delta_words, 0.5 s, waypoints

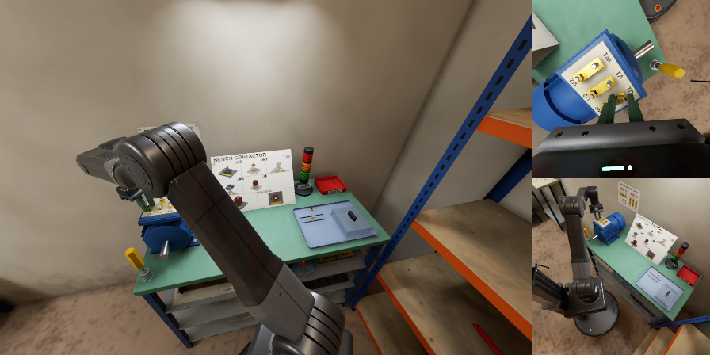R -433 494 503, 0 100 0, -29 0 -96, 21. Base. Camera 739, 0 59 81, 100 0 0

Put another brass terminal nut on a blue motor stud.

R right 49 up 21 away 16 ccw 11 B500500500
